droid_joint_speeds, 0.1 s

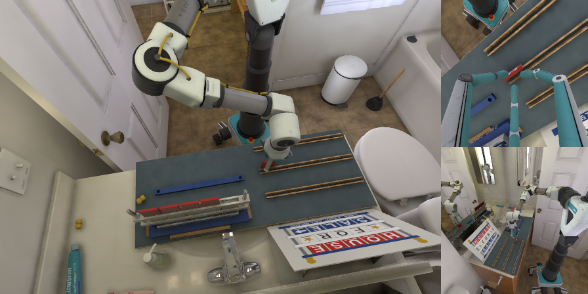R joints 81 50 -113 114 81 -64 58, 452 -200 104, -13 9 -99, 99 12 -12, 28, tips 0 -21 199, 17 10 199, -18 10 199. Torso joints 535. Base. Camera 737 -507 945, -45 16 -88, 42 90 -5

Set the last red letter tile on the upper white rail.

[-0.07, 0.03, -0.02, 0.20, -0.44, -0.05, 0.94, 0.84, 0.000, 0.000, 0.000, 0.000, 0.000, 0.000, 0.000, 0.000, 0.000, 0.000, 0.000, 0.000, 0.00]
